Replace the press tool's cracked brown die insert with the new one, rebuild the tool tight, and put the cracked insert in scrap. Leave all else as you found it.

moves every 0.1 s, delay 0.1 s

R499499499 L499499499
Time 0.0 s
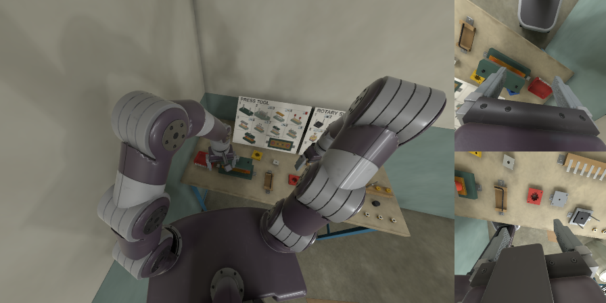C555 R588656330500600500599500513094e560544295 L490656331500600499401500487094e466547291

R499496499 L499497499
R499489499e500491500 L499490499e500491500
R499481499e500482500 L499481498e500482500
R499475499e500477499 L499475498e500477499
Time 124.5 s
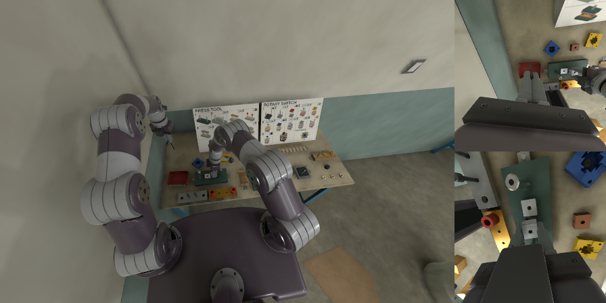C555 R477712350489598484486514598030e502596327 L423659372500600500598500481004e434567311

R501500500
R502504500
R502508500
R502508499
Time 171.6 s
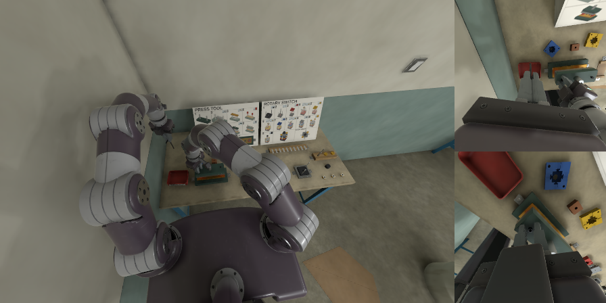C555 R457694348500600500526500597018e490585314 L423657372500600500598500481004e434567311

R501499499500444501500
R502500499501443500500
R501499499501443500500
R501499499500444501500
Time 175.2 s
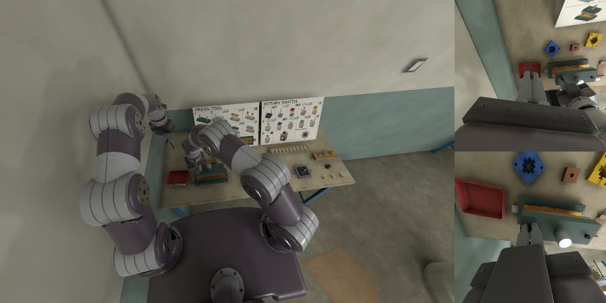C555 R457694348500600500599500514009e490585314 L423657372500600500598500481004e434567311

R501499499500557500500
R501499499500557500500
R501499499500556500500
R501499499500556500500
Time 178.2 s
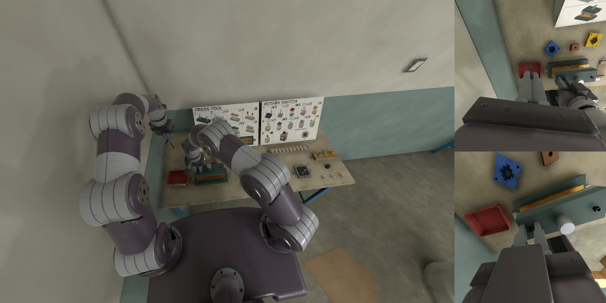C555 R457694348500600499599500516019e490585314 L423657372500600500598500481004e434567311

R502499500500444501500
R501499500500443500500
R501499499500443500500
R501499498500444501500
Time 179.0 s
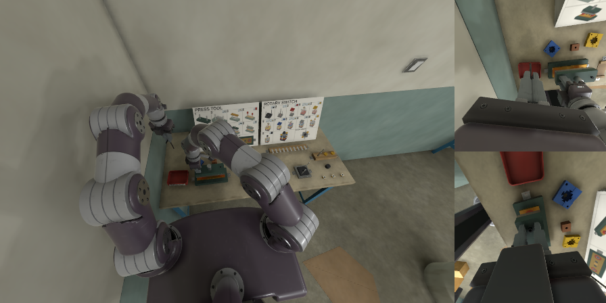C555 R457694348500600499475501597019e490585314 L423657372500600500598500481004e434567311

R502499500501443500500
R501499499500444500500
R500499499500444501500
R501499499500444501500
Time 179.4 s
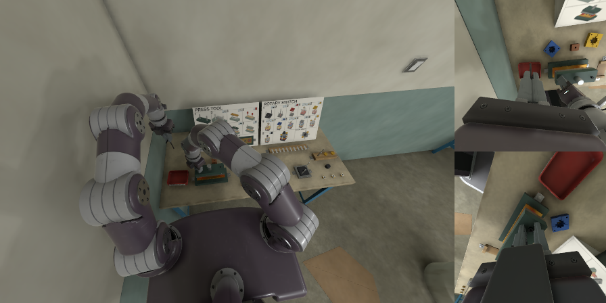C555 R457694348500600500407501537019e490585314 L423657372500600500598500481004e434567311

R501499499500443501500
R501499499500443501500
R501499499500448501500
R501499499500467500500
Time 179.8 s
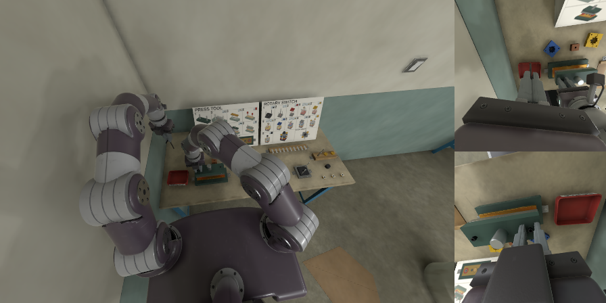C555 R457694348500600500406500466019e490585314 L423657372500600500598500481004e434567311

R501499499500488500500
hold
R502499499500500501481
hold
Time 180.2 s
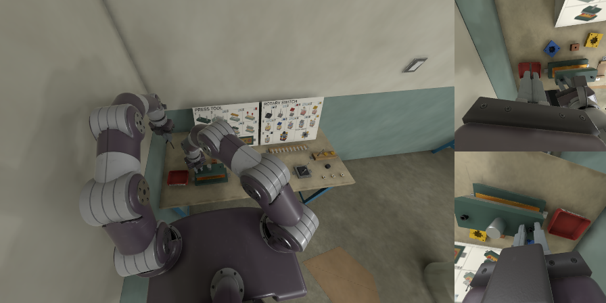C555 R457694348500600499414500448018e490585314 L423657372500600500598500481004e434567311

hold
hold
R501499500500504500500
R501499500500523499500
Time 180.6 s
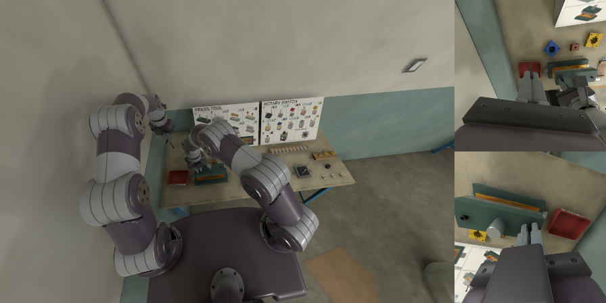C555 R457694348500600499413500450009e490585314 L423657372500600500598500481004e434567311

R501499500501544499500
R501499500501554499500
R501499500500556500500
R501499500500557500500
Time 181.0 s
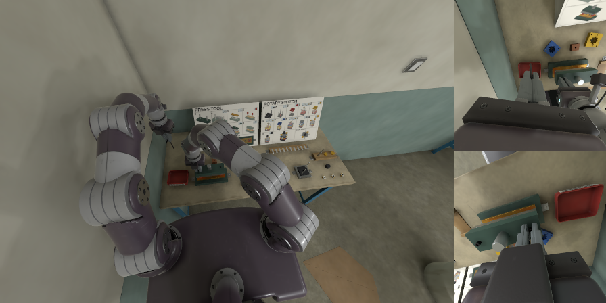C555 R457694348500600499402500520009e490585315 L423657372500600500598500481004e434567311

R502499499500557499500
R502499499500557499500
R502499499500556499500
R502499499500556499500
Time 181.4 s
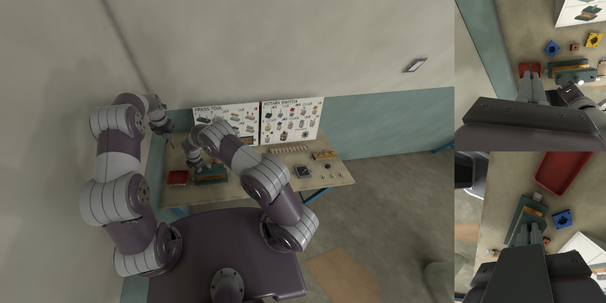C555 R457694348500600499448501586009e490585314 L423657372500600500598500481004e434567311

R502499499500557499500
R502499499500556499500
R502499499500556499500
R502499499500556499500
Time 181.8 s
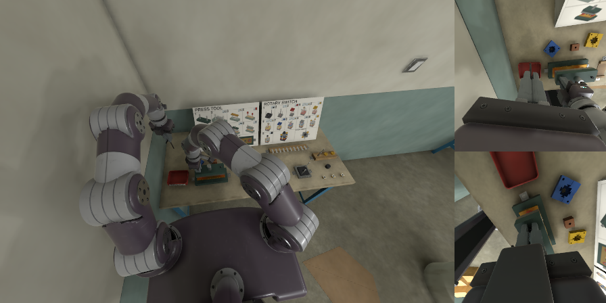C555 R457694348500600499529501596009e490585314 L423657372500600500598500481004e434567311

R502499499500556499500
R502499499500557500500
R502499499500556500500
R502499499500557499500
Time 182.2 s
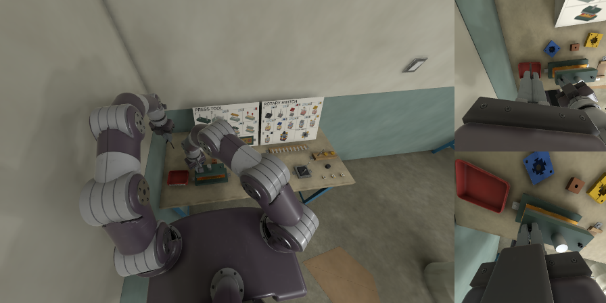C555 R457694348500600499590500543009e490585315 L423657372500600500598500481004e434567311

R502499499500556499500
R501499499500556500500
R501499499500556500500
R501499499500557500500
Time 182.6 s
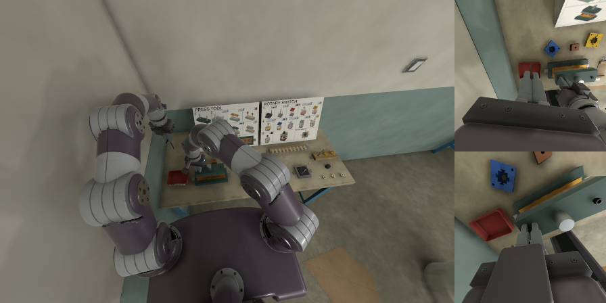C555 R457694348500600499593500462009e490585315 L423657372500600500598500481004e434567311

R501499499500557499500
R501499499500556499500
R501498499500556500500
R501498499501557500500
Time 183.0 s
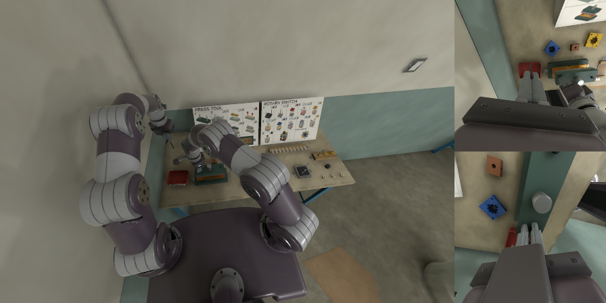C555 R457694348500600499534499406009e490585315 L423657372500600500598500481004e434567311

R501498499501557500500
R501498499500557499500
R501498499500552500500
R501498499500533500500
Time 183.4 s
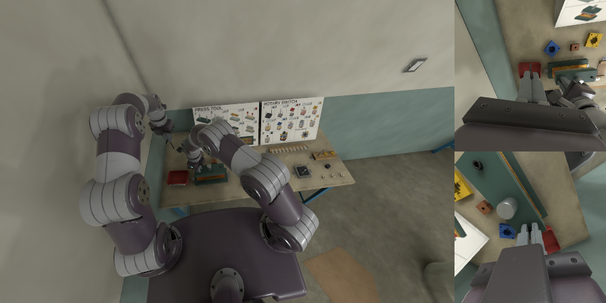C555 R457694348500600499455500411009e490585314 L423657372500600500598500481004e434567311

R501498499500513500510
R501498499500502500509
hold
hold
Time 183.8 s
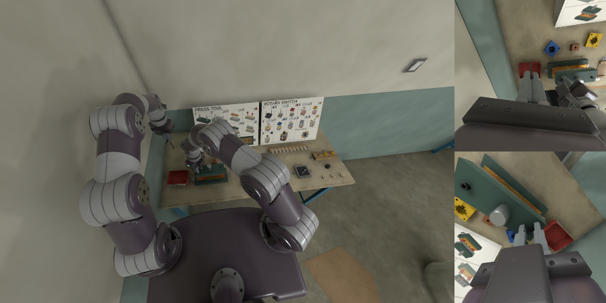C555 R457694348500600500446500416018e490585314 L423657372500600500598500481004e434567311

hold
hold
R501487499e500502501 Le499494505
R502474499500498500503e507485494 Le499495505
R504468500501486500500
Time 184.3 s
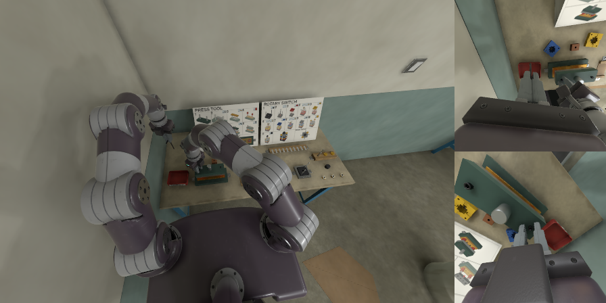C555 R457691348500600500447500415021e491583313 L423658372500600500598500481004e434567311

R507472499500472500500
R509480500500459500500
R511489501500450501500
R512496501500446500500
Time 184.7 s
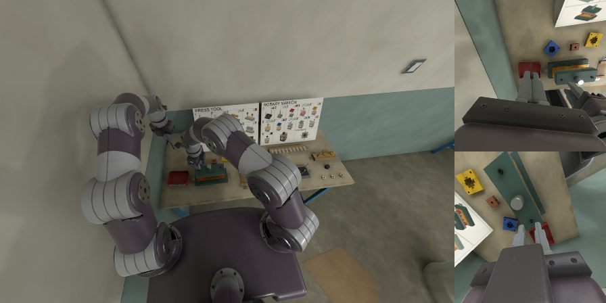C555 R460682349500600500499500400021e495576312 L423658372500600500598500481004e434567312

R512498501500445500500
R511499500500445500500
R511498500500446500500
R512499501500446500500
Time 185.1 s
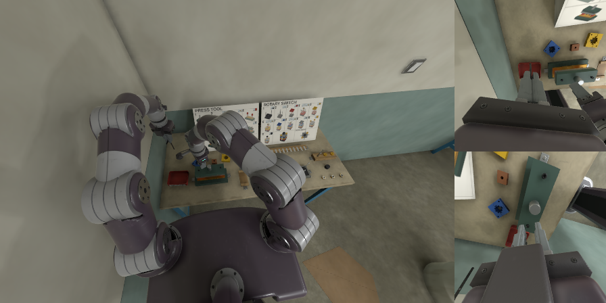C555 R464682349500600500572500430021e497575312 L423658372500600500598500481004e434567311

R512499501500446500500
R511499500500446500500
R511499500500445500500
R512500500500445500500
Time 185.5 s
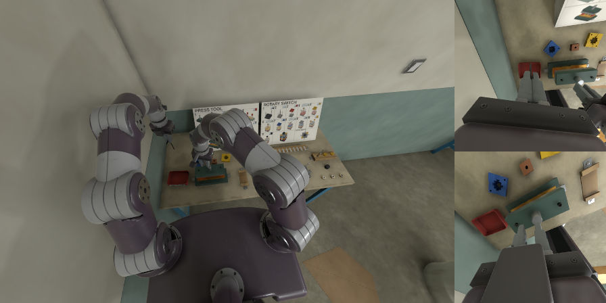C555 R469682350500600500600500502021e499573312 L423658372500600500598500481004e434567311

R511499501500446500500
R511499501500446500500
R512499501500446500500
R512499500500445500500
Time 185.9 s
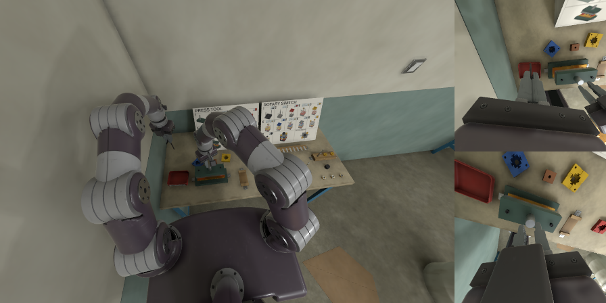C555 R473682350500600500568500573021e502572313 L423658372500600500598500481004e434567311

R511499500500445500500
R511499501500446500500
R511499501500446500500
R511499500500445500500
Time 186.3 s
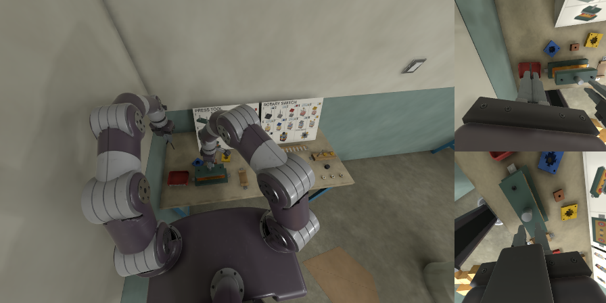C555 R478682351500600499494501600021e504571314 L423658372500600500598500481004e434567311

R511500500501446500500
R511500501501446501500
R511500501500446501500
R511501500500446500500
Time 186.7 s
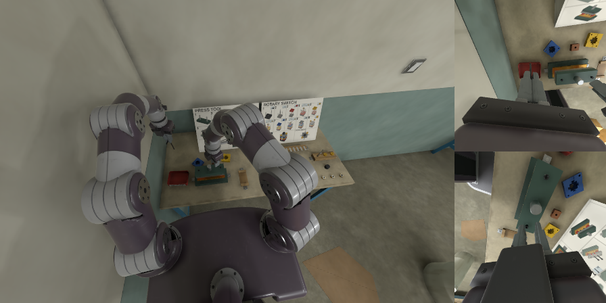C555 R482682352500600500424500565021e506570314 L423658372500600500598500481004e434567311

R512503501501446500500
R511506501501446500500
R511511500500448500500
R508520500500460500500
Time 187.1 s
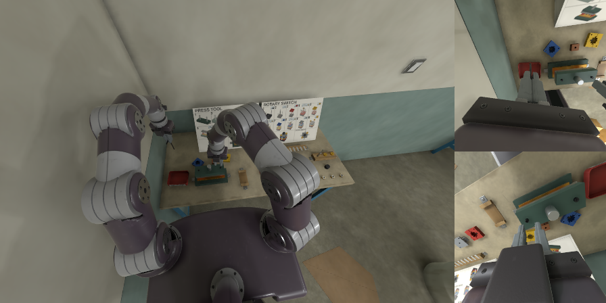C555 R486685352500600500400500493021e508572316 L423658372500600500598500481004e434567312

R505526500500476500500
R503524499500489500500
R502516499
R501507499
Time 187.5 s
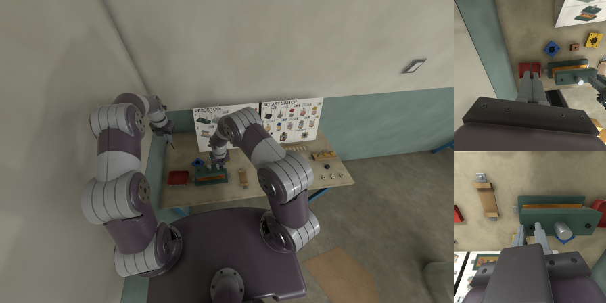C556 R488695352501600499404500470021e507578319 L423658372500600500598500481004e434567311

R500501499
hold
hold
hold
hold
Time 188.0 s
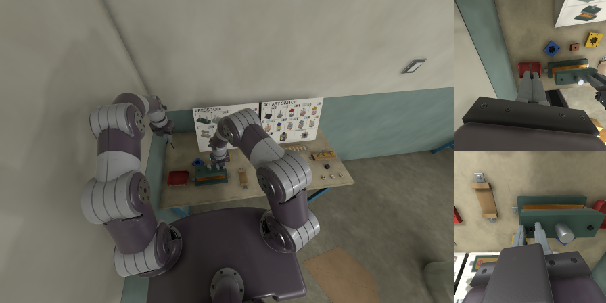C555 R488695352500600500404500471021e507579319 L423658372500600500598500481004e434567311

hold
hold
R500499500
hold
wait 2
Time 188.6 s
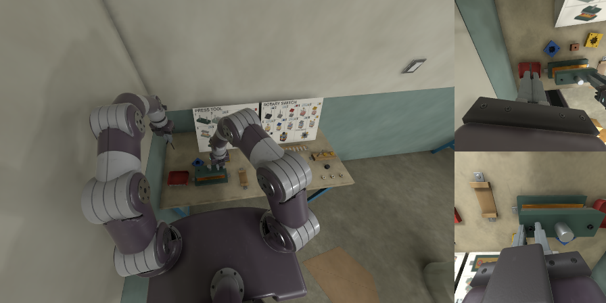C555 R487695352500600500404500471021e506579319 L423658372500600500598500481004e434567311

R501501498
R502502497500500500479
hold
hold
hold
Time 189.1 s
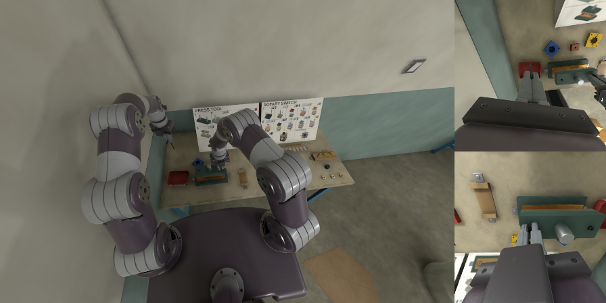C555 R488696352500600500404500471009e507579319 L423658372500600500598500481004e434567311

R502500498500503500500
R502500498500523500500
R502500498500544500500
R502499498500554500500
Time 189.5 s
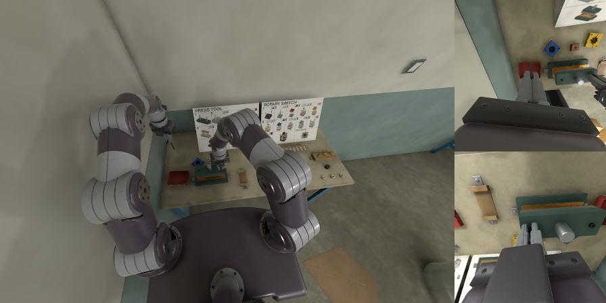C555 R488696352500600500400500493009e507579319 L423658372500600500598500481004e434567311

R501499498500556499500
R501499498500557499500
R501499498500557499500
R501499498500556500500
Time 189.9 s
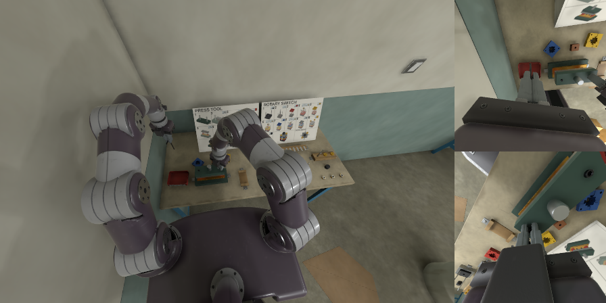C556 R488696352500600500427500568009e506579319 L423658372500600500598500481004e434567311

R500499499500557500500
R500499499500557500500
R500499499500556500500
R500499499500556500500
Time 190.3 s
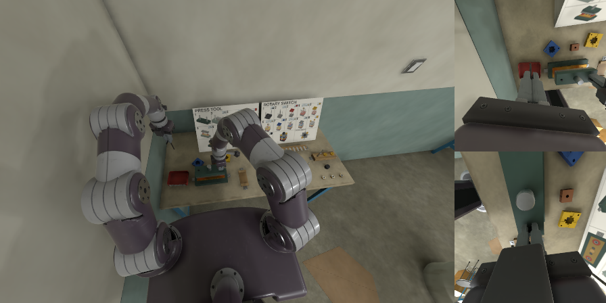C555 R488696352501600500501500600009e506579319 L423658372500600500598500481004e434567311

R500499500500556500500
R500499500500556500500
R500499500500557500500
R500499500501557500500
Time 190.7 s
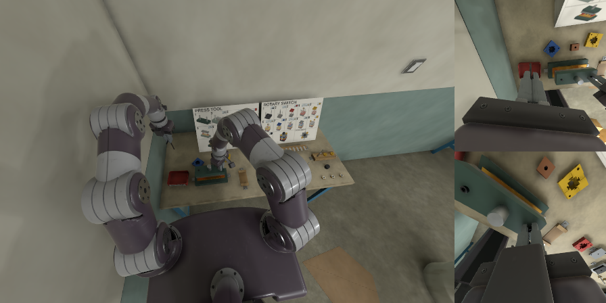C555 R488696352501600499575500566009e506579320 L423658372500600500598500481004e434567312

R501499501501556500500
R501499501500556500500
R501499501500556500500
R501499501501557499500
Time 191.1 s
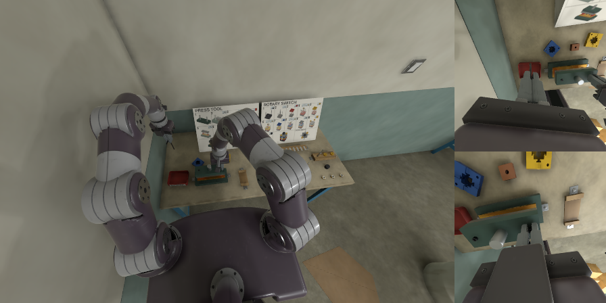C555 R488696352500600499599500490009e507579320 L423658372500600500598500481004e434567312

R502499501501557499500
R502499501501556500500
R502499500501556500500
R502499500500557500500
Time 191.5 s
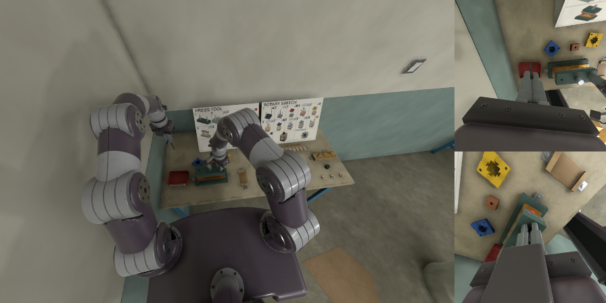C555 R488696352500600500560500420009e507579320 L423658372500600500598500481004e434567312

R502499500500557500500
R502499500500556499500
R503499500500556499500
R503499499500556499500
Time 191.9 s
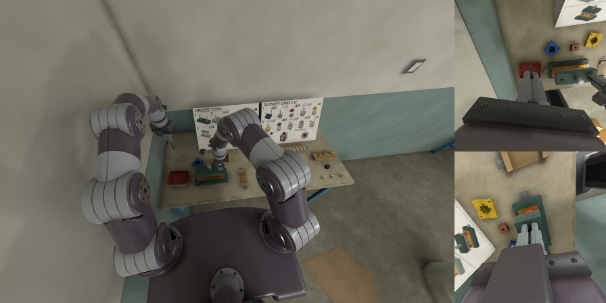C555 R487696352500600499480499402009e506579320 L423658372500600500598500481004e434567312

R503499499501552499500e501502498
R502499499500533499500 Le500501501
R502499499500513500510
hold
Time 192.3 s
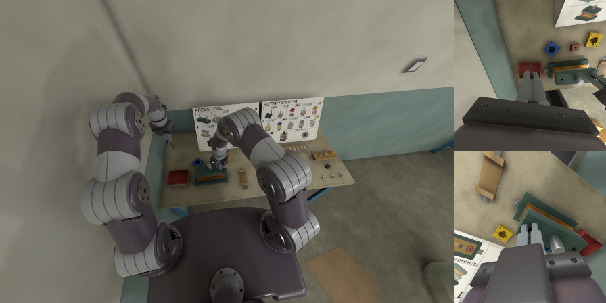C555 R487696352500600500428500431009e506579319 L423658372500600500598500481004e434566311

hold
hold
hold
hold
R501499499500477500500
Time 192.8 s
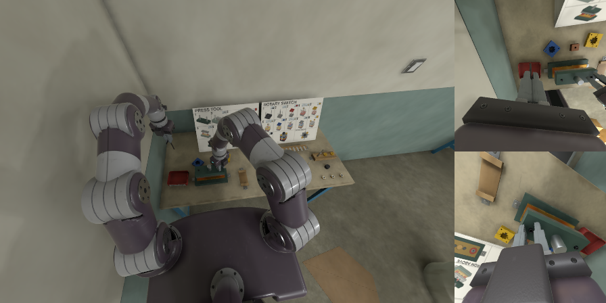C555 R488696352500600500428500431019e506579319 L423658372500600500598500481004e434567311

R501499499500454500500
R501499499500444500500
R501499499500444500500
R501499499500444501500
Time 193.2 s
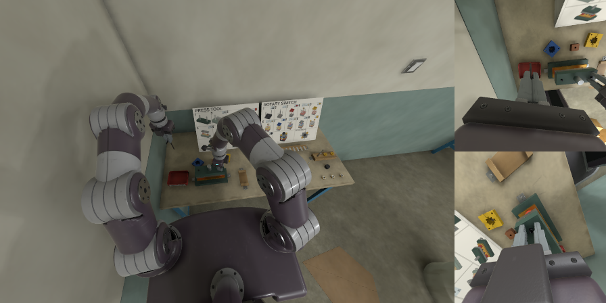C555 R488696352500600500493500400019e506579319 L423658372500600500598500481004e434567311

R500499499500443501500
R501500499500443500500
R501500499500443500500
R501499499500444501500
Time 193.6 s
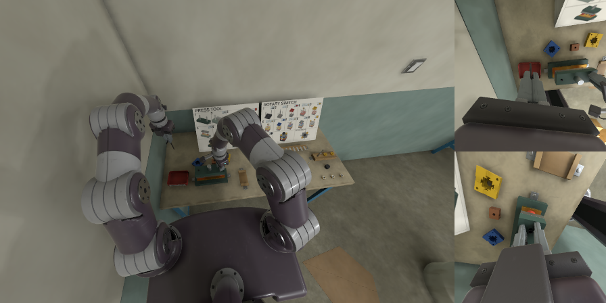C555 R488696352500600500570500428018e506579319 L423658372500600500598500481004e434567311

R500499499500444501500
R500499499500444500500
R501499499500444500500
R501499499500443500500
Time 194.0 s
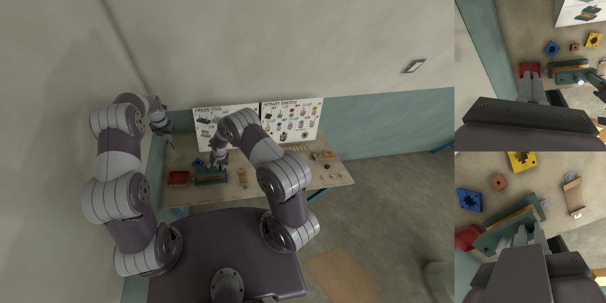C555 R488696352500600500599500513019e506579319 L423658372500600500598500481004e434567311

R501499499500444500500
R501499499500444500500
R501499499500443500500
R501499499500443500500
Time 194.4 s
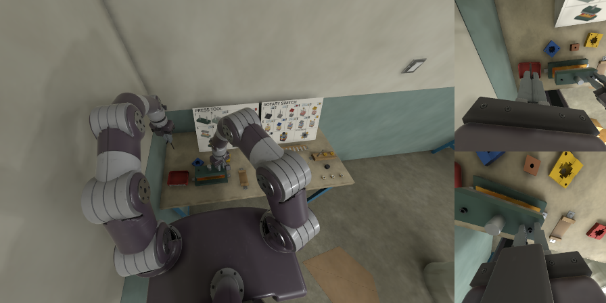C555 R488696352500600500565500576019e506579319 L423658372500600500598500481004e434567311

R500500499500444501500
R500500499500444501500
R501499499501443500500
R501499499501444500500
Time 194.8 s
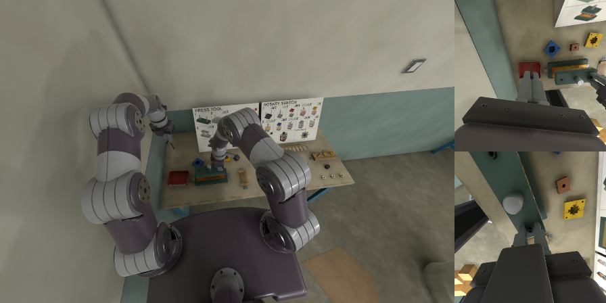C555 R488696352500600500488500599019e506579319 L423658372500600500598500481004e434567311

R500499499500444500500
R501499499500443500500
R501499499500444501500
R501499499500444501500
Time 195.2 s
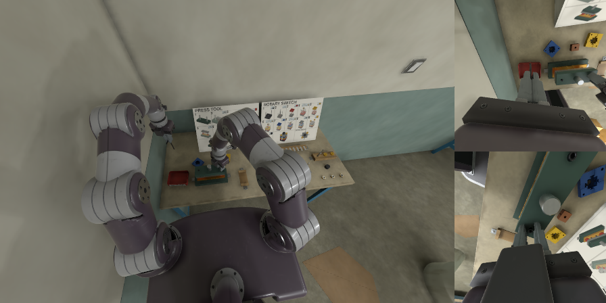C555 R488696352500600500418500558019e506579319 L423658372500600500598500481004e434567311

R501499499500444500500
R501499499500444500500
R500499500500447501500
R500499500500467501500
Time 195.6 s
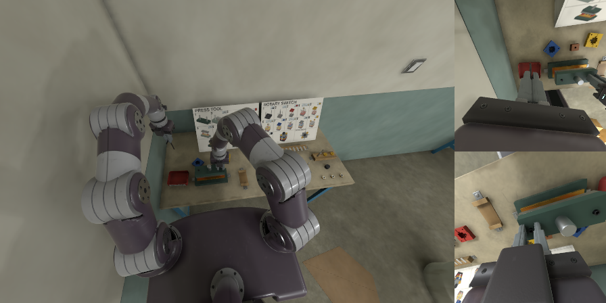C555 R488696352500600500403500475019e506579320 L423658372500600500598500481004e434567311

R501499499501487500500
hold
R501500499500500500481
hold
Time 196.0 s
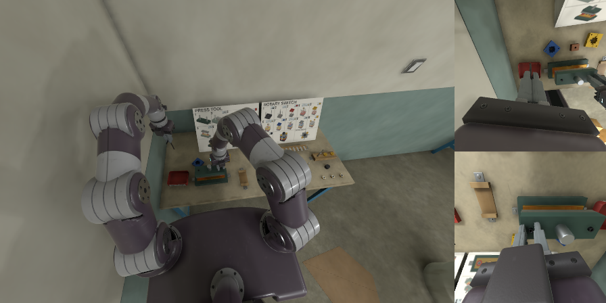C555 R487696352500600500405500470009e506579319 L423658372500600500598500481004e434567311

hold
hold
R501499499500504500500
R501499499500524500500
R501499499500544500500
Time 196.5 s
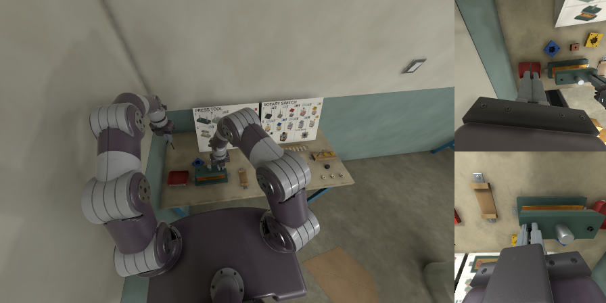C555 R487696352500600500401500484009e506579319 L423658372500600500598500481004e434567311

R501499499500554500500
R501499499500557500500e502503498 Le500501502
R501499499500557499500
R501499499500556499500
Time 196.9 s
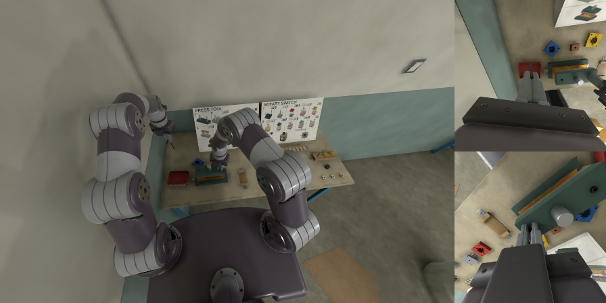C555 R488695352500600500415500552009e507579319 L423658372500600500598500481004e434566311

R501499499500556500500
R501499499500557500500
R501499499500557500500
R501499499500556500500
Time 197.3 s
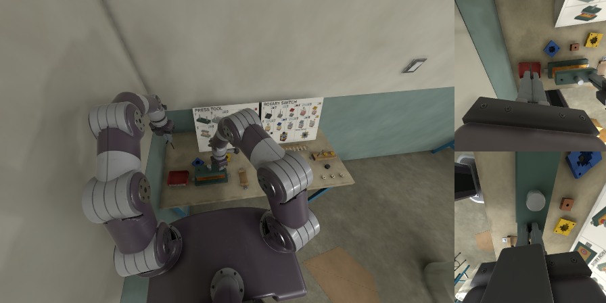C555 R488695352500600500481500598009e507579319 L423658372500600500598500481004e434566311

R501499499500556500500
R501499500500557500500
R501499500500557500500
R501499500500557500500
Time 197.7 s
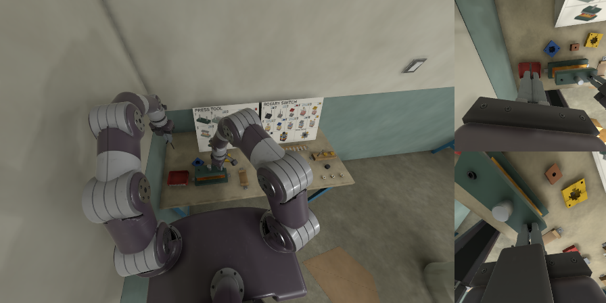C555 R488695352500600500560500580009e507579319 L423658372500600500598500481004e434566312

R501499500500557500500
R501499500500556500500
R501499500500557500500
R501499500500557500500
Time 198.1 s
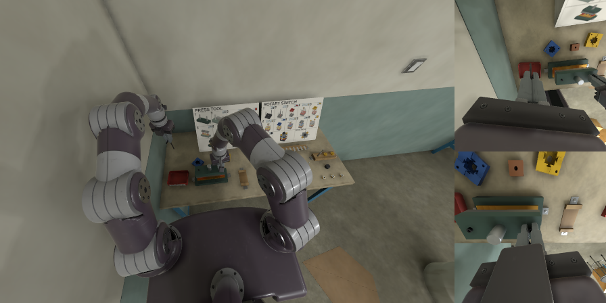C555 R488695352500600500599500510009e507579319 L423658372500600500598500481004e434566312

R501499500500556500500
R501499500500556500500
R501499500500557500500
R501499500500556500500
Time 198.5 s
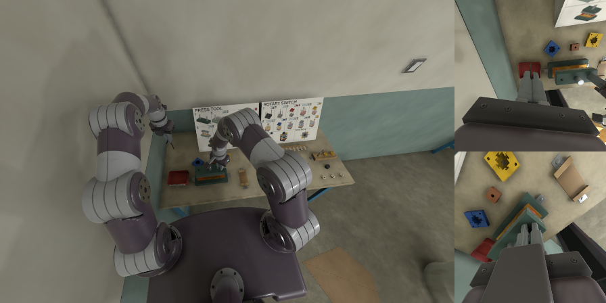C555 R487695352500600500574500433009e507579319 L423658372500600500598500481004e434566312

R501499500500556500500
R501499500500557499500
R501499500500557499500
R501499500501557500500
